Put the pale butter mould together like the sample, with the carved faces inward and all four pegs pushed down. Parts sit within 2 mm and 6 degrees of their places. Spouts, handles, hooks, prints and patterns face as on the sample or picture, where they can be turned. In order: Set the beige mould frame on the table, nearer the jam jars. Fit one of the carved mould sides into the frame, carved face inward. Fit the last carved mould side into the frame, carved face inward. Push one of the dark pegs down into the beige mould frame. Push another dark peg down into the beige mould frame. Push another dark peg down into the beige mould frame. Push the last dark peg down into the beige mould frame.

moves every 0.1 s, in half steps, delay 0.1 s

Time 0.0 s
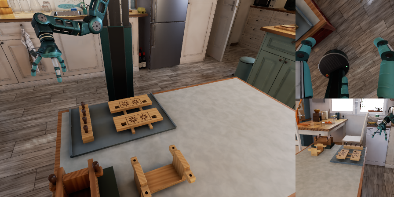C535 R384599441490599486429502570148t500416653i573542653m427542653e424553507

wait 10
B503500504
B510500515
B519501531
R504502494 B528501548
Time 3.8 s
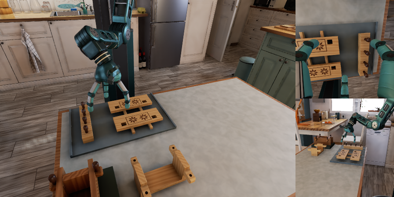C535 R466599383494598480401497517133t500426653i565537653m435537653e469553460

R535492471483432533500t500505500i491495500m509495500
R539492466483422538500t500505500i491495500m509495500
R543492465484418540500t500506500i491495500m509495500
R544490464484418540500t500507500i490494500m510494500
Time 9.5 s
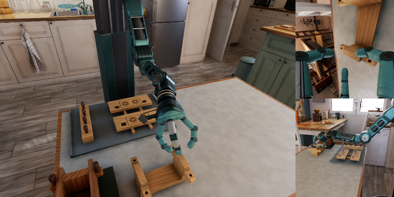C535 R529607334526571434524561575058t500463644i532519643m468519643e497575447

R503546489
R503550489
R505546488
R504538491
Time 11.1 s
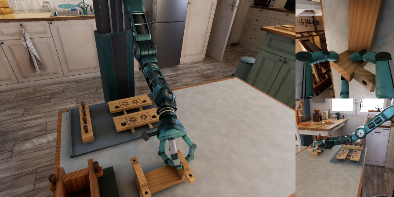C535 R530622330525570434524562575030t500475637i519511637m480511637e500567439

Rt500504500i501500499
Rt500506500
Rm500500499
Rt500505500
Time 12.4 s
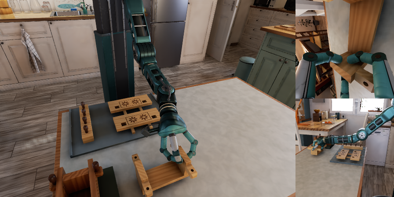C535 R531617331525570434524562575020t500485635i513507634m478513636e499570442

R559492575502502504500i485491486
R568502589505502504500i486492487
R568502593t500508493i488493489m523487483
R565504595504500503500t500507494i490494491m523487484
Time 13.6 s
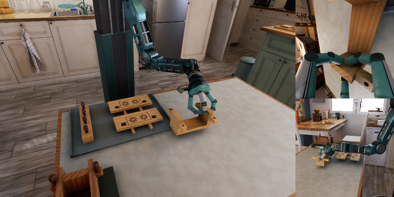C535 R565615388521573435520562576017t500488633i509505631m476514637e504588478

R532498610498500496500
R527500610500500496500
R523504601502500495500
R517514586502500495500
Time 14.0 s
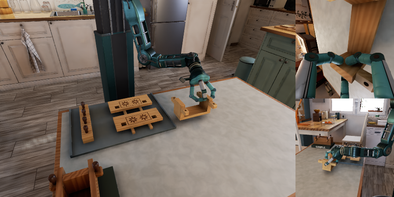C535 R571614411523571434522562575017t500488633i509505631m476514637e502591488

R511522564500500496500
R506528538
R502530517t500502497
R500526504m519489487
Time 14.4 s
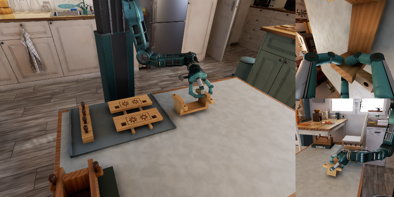C535 R573619422525570434524562575017t500488633i509505631m477514637e499592493

R501518502t500502498m519489488
Rt500503498i494496495m521488486
Rt500504498i492496494m522487485
hold
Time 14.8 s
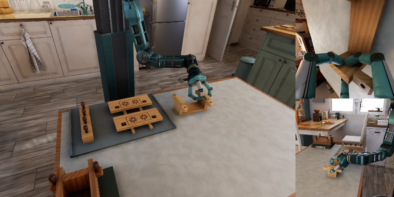C535 R573622423525571434524562575016t500489631i509505631m477514637e500592493

hold
Rt500502498i494497495m521488486
Rt500494503i502501501m513492493
R499498498t500483506i514508506m501500499
R499496498t500479508i520512508m494503502
R497494499t500482506i520512508m492505502
R498492501i512507503
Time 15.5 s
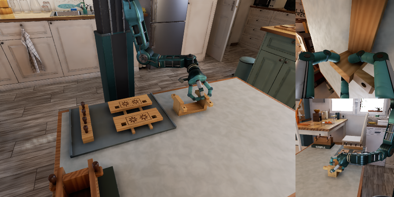C535 R573622423525571434524562575032t500475637i519511636m477513637e500592493

R500494500i504503501m496502501
Rt500499500m499500500
hold
hold
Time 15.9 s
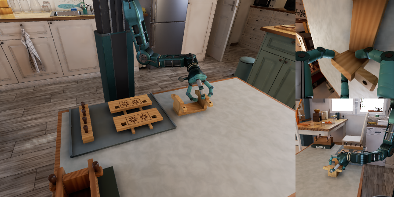C535 R573621423525571434524562575053t500466640i530517639m470517639e500592493

R500494500
R500482500e498484501
R500466500e498466501
R500454500e498454501
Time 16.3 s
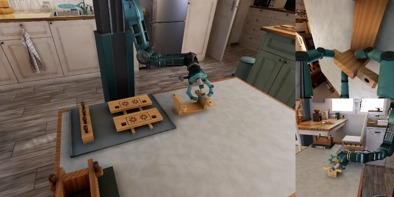C535 R573618423525571434524562575053t500466639i530517639m470517639e500591493

R498446501e498454501
R500448500e498456501
R500456500e498458501
R500458500e498458501
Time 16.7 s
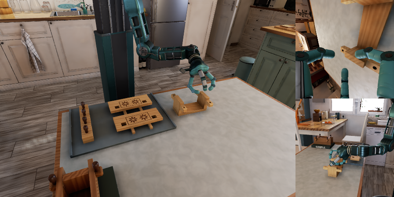C535 R573608423525571434524562575053t500466639i530517639m470517639e500582493

R500460500e498458501
R500470500e498458501
R500486500e498474501
hold
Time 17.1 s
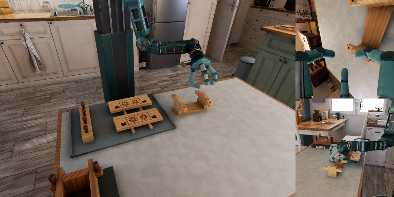C535 R573600423525571434524562575053t500466639i530517639m470517639e500573493

hold
hold
hold
R492498497502502499500t500498503i502501504m498501504
R479498495504504498500t500493510i506504511m494504511
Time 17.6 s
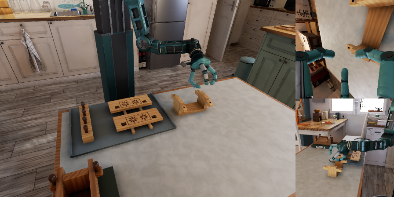C535 R573601423525571434524562575053t500466639i530517639m470517639e500572493

R465498489506506495500t500486512i509505511m491505511
R453498484508510494500t500483509i515508509m485508509
R435496479512514494500t500483504i514508504m486508504
R420496476514516493500
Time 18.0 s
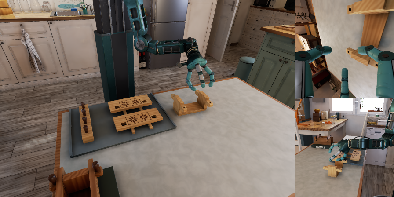C535 R567600421525573436529558576076t500453651i540523651m460523651e496573493

R405496472515520490500
R397496470517522489500
R394496469518524491500m499501500
R392498470516524492500
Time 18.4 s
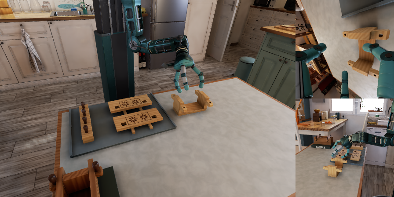C535 R548600415522578441543547578099t500442652i550529652m450529652e487574495

R392502470514526493500
R391502473512526494500
R392502474512528496500
R392502474512528496500
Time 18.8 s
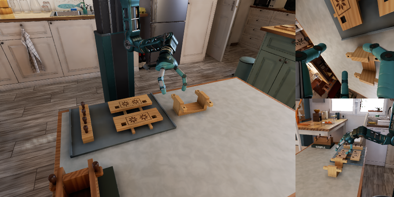C535 R526600409517583447558535573099t500442652i550529652m450529652e481575497

R392504477510526497500
R391504480511526499500
R392506481509524500500
R392504481508524498500
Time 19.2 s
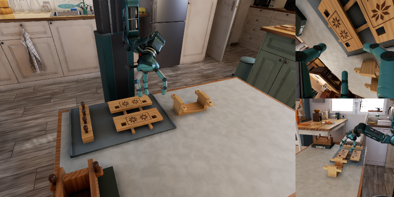C535 R503601405510587452572528564099t500442652i550529652m450529652e479575499

R390506487508522498500
R389506490508522498500
R391508493509522500500
R389510494511520499500
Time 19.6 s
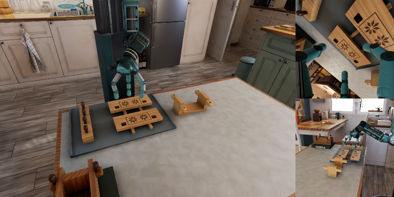C535 R481602402504590456582522553099t500442652i550529652m450529652e480575498

R389510494514518497500
R389512494517518494500
R389514494519516493500
R390518496519514493500
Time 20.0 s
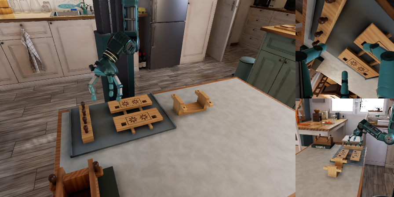C535 R458604401502594465589515544099t500442652i550529652m450529652e479574491

R399522496518510491500
R411528498515508490500
R441538499510504493500
R471546501505502497500
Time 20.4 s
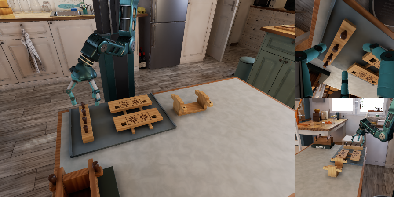C535 R437609400507597476592503538099t500442652i550529652m450529652e472572480

R492540502
R500526500
hold
hold
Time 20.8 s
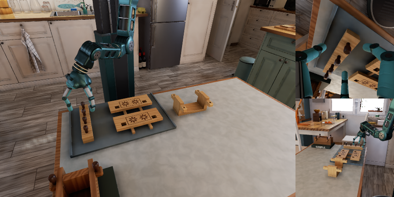C535 R433617400508597479593501537099t500442652i550529652m450529652e471572479

R500500500
hold
R501502502t500503500i497499500m503498500
R503516501502500499500t500509500i493496500m507496500
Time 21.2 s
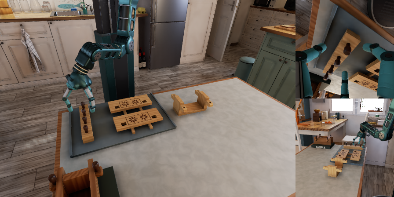C535 R433618400508597479593501537099t500442652i550529652m450529652e471572479

R504530503t500512500i489494500m511494500
R503538501t500512499i489494498m511494498
R501538502499500498500t500511494i490494493m510494494
R500530500t500511489i490494488m510494488
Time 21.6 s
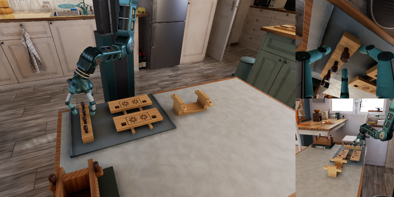C535 R434624400508598480593500537074t500454652i539523651m461523651e471572479

R500522500t500512486i489494486m511494486
R500512500t500512490i490494491m510494490
R500506500t500507498i490494495m505497497
R500502500t500503504i496498500
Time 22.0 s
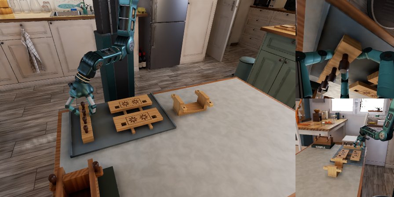C535 R434628400509597479593500537051t500464640i529517639m471516638e471572480

R500502500t500512501i486492494m514492494
R500504500t500523493i477487486m524486486
R499506498t500526488i475485483m525485483
R499506494500502500500t500528486i474485479m525485479
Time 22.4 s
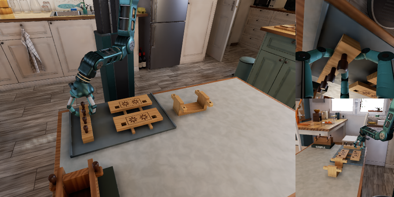C535 R434628401508597479593500537046t500463645i524514638m476514638e471572480

R500506487t500529480i477486480m523486480
R505506475502504499500t500528476i479487482m521487482
R509504464501506497500i482488486m519488485
R514502461501506497500t500530479i486490490m516489488
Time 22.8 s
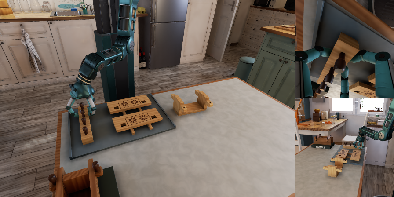C535 R435629398507597479594501535038t500459642i517510633m481511634e471572478

R515498463500506500500i491492494m512490492
R512498471500506500500i494492496m511490493
R508498480i495492496m510489493
Ri495491496m509488493
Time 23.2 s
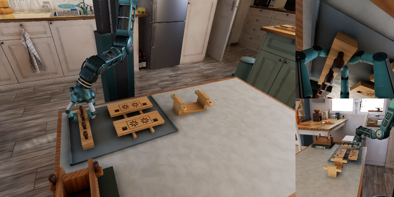C535 R437629392507597479595500533036t500457641i514508632m483510633e471570473

Rt500533480i496491496m509488493
R501500497500504500500i496491496m508487493
Rt500533479i497490496m508487493
Ri497490496m507486493
R501500497500504500500i498490497m507486493
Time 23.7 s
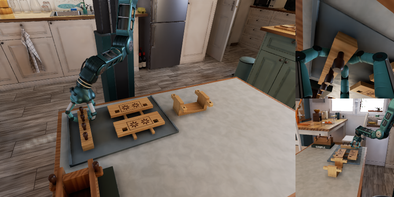C535 R437629391507597479595500532036t500457641i514508632m483510633e471570472

R502500495500506500500i499490497m506486493
R505500493500510500500t500533479i499490498m506485494
R508500489500512500500t500533478i500489498m505485494
R508498489500512500500i501490498m504485494
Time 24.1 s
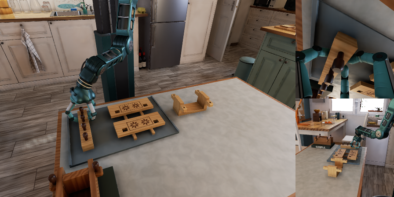C535 R438629391507597479595500531036t500457640i513508632m483510633e471569471

R506498490i503490499m503485495
Ri504489499m503485495
Rt500533478i504489500m503485496
Ri504489500m503485496
